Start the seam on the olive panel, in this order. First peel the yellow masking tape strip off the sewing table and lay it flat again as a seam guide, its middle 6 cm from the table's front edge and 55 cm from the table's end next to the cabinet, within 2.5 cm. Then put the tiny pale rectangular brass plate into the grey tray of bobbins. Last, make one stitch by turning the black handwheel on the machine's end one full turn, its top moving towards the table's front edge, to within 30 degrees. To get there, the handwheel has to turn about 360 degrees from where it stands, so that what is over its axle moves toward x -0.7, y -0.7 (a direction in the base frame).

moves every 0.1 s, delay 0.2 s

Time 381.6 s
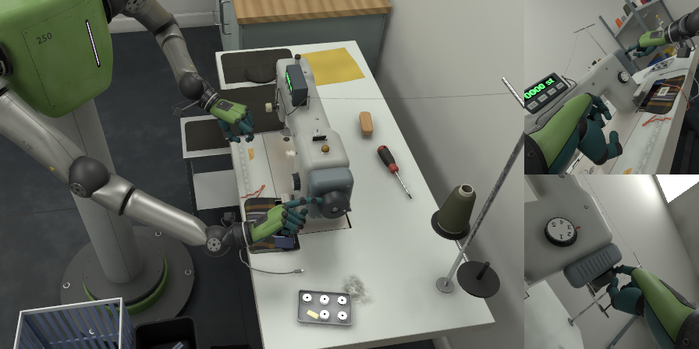C548 R530744429592538488539415536000t532578595i530620616m506540564r490537559l478537555e403718448 L491752512544586473427552545012t518472607i518434608m506456574r490460566l478461559e425724618

Ri499472509
Ri499471509
Ri498470509
R502513497i497469508
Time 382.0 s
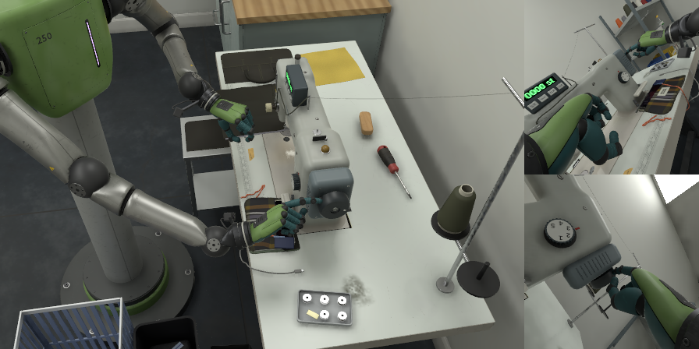C548 R530744429592537489538415536000t532578595i531617618m506540564r490537559l478537555e403718448 L491752512544586473427552545012t518472607i518434608m506456574r490460566l478461559e425724618

R495519496i497466508
R489521494499503507500i496465507e481515492
R485511495502501511500e468520482
R482492501505499512500i500509499e462519474
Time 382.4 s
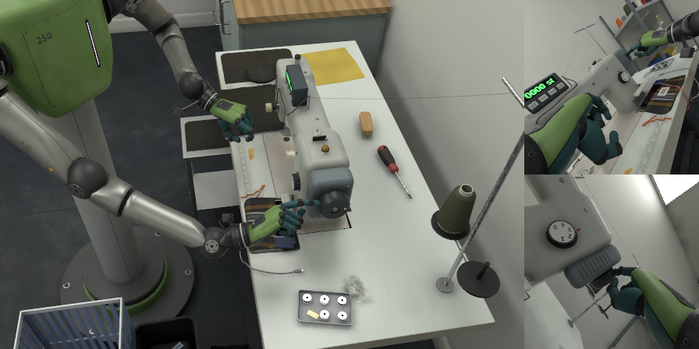C548 R528746429592537489538415536000t532578595i530607623m506540564r490537559l478537555e401720448 L491752512544586473427552545012t518472607i518434608m506456574r490460566l478461559e425724618

R488480503506499513500i501518498e472504465
R499473504506499514500i501517497e487483454
R506473504504500514500i500511497e502464449
R509476504503500513500i500509497
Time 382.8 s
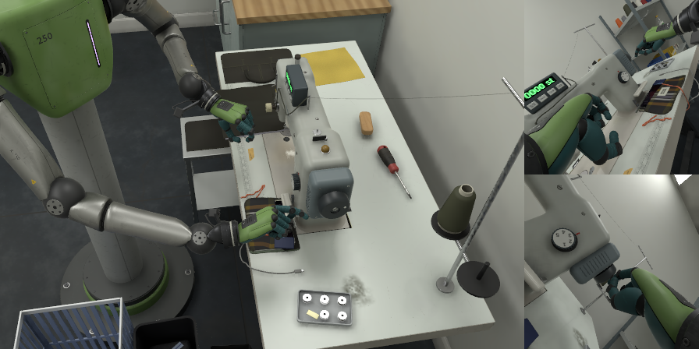C548 R522745429585553492552421531000t532577595i528595626m506540564r490537559l478537555e388726437 L491752512544586473427551545012t518472607i518434608m506456574r490460566l478461559e425724618

R511479504503500513500
R512482504503500514500
R515485502503500515500
R518488502502500517500
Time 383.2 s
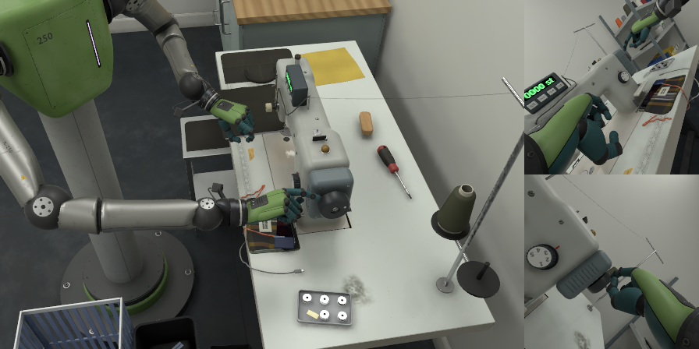C548 R526734431573568495567431527000t532578595i528609622m506540564r490537559l478537555e392705416 L491752512544586473427551545012t518472607i518434608m506456574r490460566l478461559e425724618

R520491503502500517500
R519494501501501517500
R513499501501501516500
R506502501501501515500
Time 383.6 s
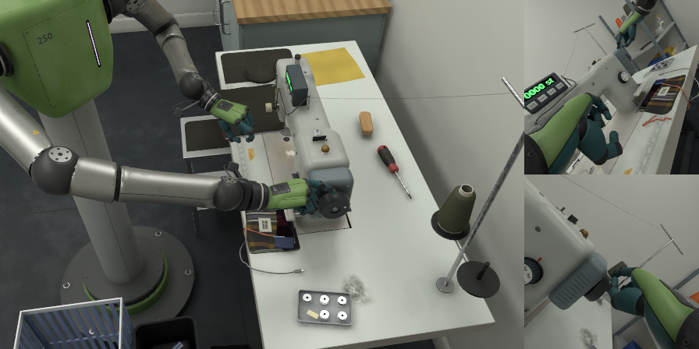C548 R533729432555583499581446524000t532578595i528610622m506540564r490537559l478537555e408674416 L491752512544586473427551545012t518472607i518434608m506456574r490460566l478461559e425724618

R499506501500501514500
R495507500500501513500
R492511499500501505500e498501497
R489515499499499493500i500495502e484513474
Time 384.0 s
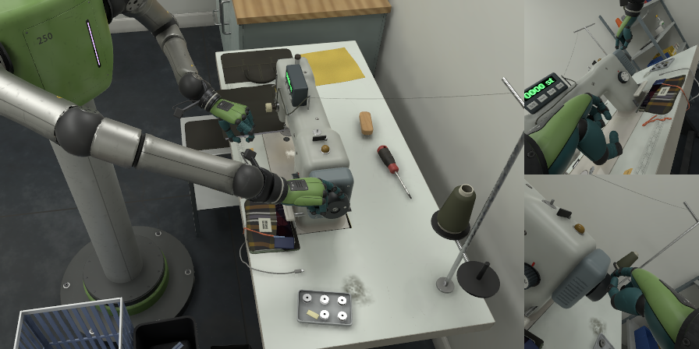C548 R535730432536593500591465522000t532578595i528611621m506540564r490537559l478537555e418663429 L491752512544586473427551545012t518472607i518434608m506456574r490460566l478461559e425724618

R488517499499498485500i501494502
R488517500498498483500i501492504
R490516501498498484500i501489505
R493515501498498486500i502486506
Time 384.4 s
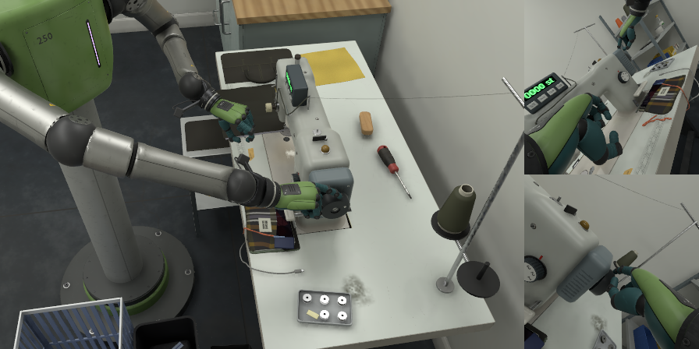C548 R532733432543590499588458522000t532578595i528621616m506540564r490537559l478537555e413667421 L491752512544586473427551545012t518472607i518434608m506456574r490460566l478461559e425724618

R494514501497499486500i502485507
R495514500497499488500i503484507
R496514500497499489500i503484506
R497515499497499490500i504484506e485558537
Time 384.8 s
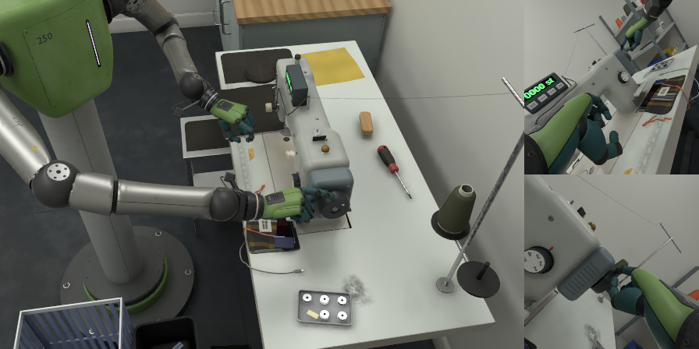C548 R530736431563577497576439524000t532578595i527620617m506540564r490537559l478537555e401690415 L491752512544586473427551546012t518472607i518434608m506456574r490460566l478461559e425724618

R498517497496500490500i504483506e492547543
R499519496495501489500i504482506
R499523496495501489500i504482506
R493519495496501493500i503481505e497515522
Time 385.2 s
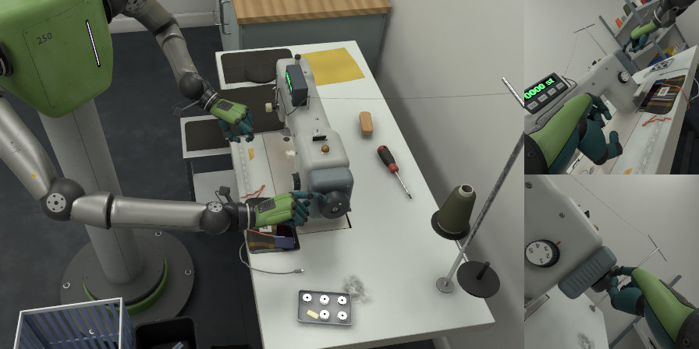C548 R529739431576565496563427527000t532578595i527615619m506540564r490537559l478537555e395716430 L491752512544586473427551545012t518472607i518434608m506456574r490460566l478461559e425724618

R486509495497502501500i503480506e482508487
R486504495498502505500i502483504
R492500498i499505499
Ri498513497
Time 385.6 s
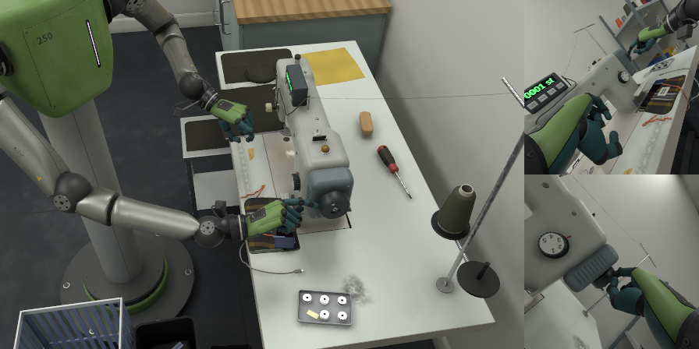C548 R526743430583555494554421529000t532578595i531598624m506540564r490537559l478537555e392724439 L491752512544586473427551545012t518472607i518434608m506456574r490460566l478461559e424724618

Ri498512497
Ri499507498
Ri500504499
Ri500502499
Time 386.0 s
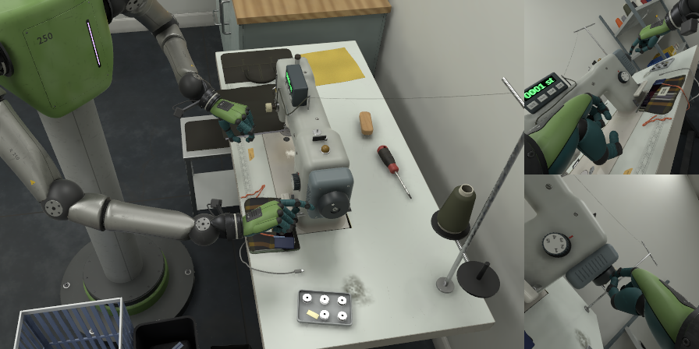C548 R524743429582557493557423529000t532578595i529606623m506540564r490537559l478537555e389724436 L491752512544586473427551545012t518472607i518434608m506456574r490460566l478461559e425724618

hold
hold
hold
hold
hold
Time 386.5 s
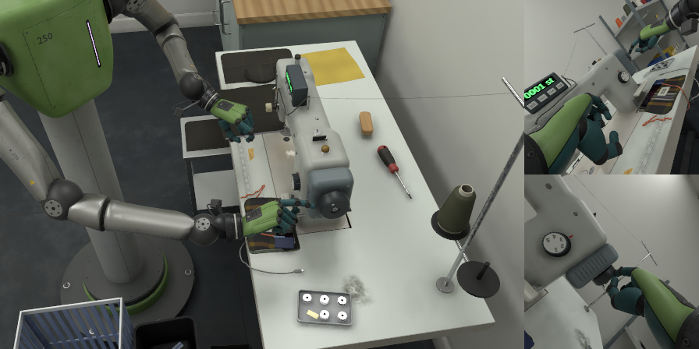C548 R524743429581557493557423529000t532578595i529610621m506540564r490537559l478537555e389724436 L491752512544586473427551545012t518472607i518434608m506456574r490460566l478461559e425724618

hold
hold
hold
hold
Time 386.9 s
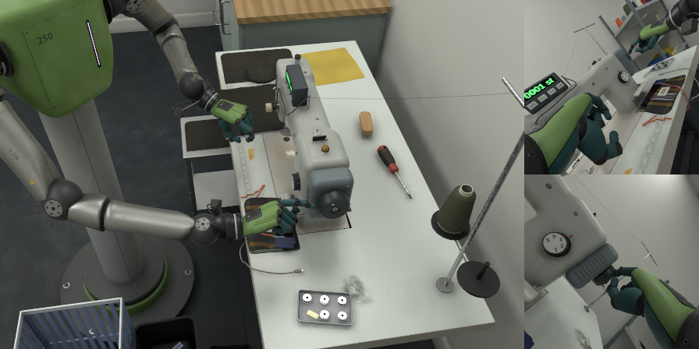C548 R524743429581557493557423529000t532578595i529610621m506540564r490537559l478537555e389724436 L491752512544586473427551545012t518472607i518434608m506456574r490460566l478461559e425724618

hold
hold
hold
hold
hold
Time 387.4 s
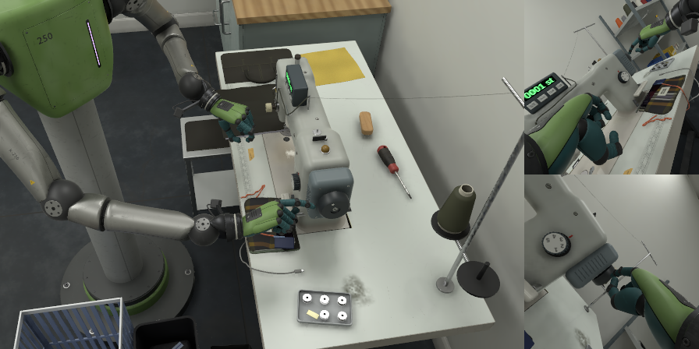C548 R524743429581557493557423529000t532578595i529610621m506540564r490537559l478537555e389724436 L491752512544586473427551545012t518472607i518434608m506456574r490460566l478461559e425724618

hold
hold
hold
hold
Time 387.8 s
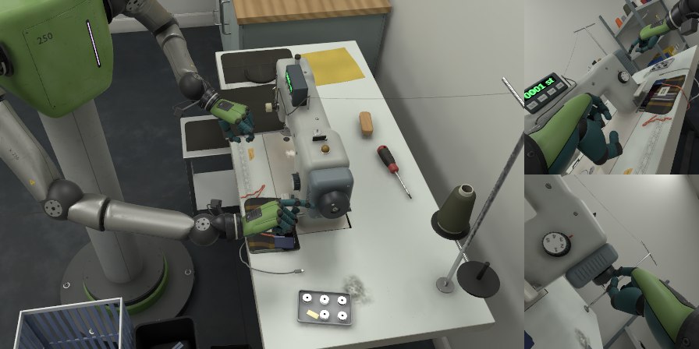C548 R524743429581557493557423529000t532578595i529610621m506540564r490537559l478537555e389724436 L491752512544586473427551545012t518472607i518434608m506456574r490460566l478461559e425724618

hold
hold
hold
hold
hold
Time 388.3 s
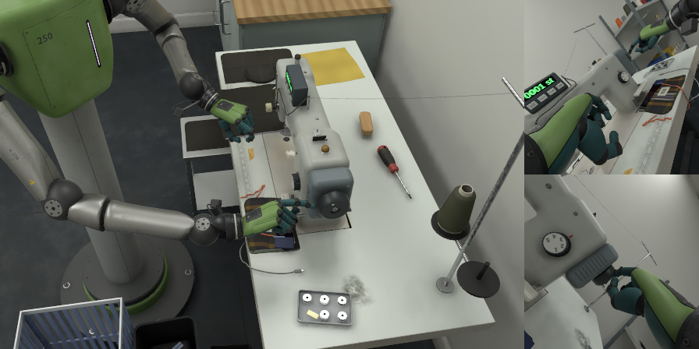C548 R524743429581557493557423529000t532578595i529610621m506540564r490537559l478537555e389724436 L491752512544586473427551545012t518472607i518434608m506456574r490460566l478461559e425724618

hold
hold
hold
hold
hold
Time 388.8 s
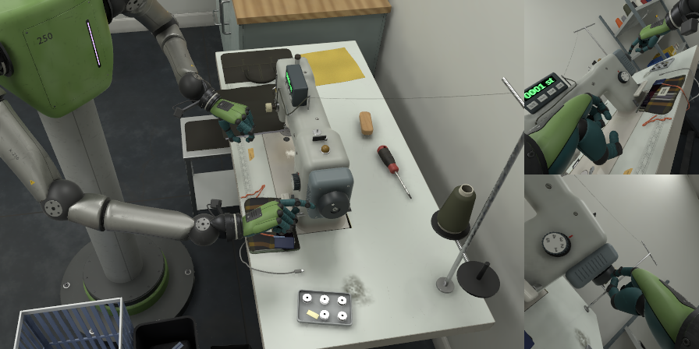C548 R524743429581557493557423529000t532578595i529610621m506540564r490537559l478537555e389724436 L491752512544586473427551545012t518472607i518434608m506456574r490460566l478461559e425724618

hold
hold
hold
hold
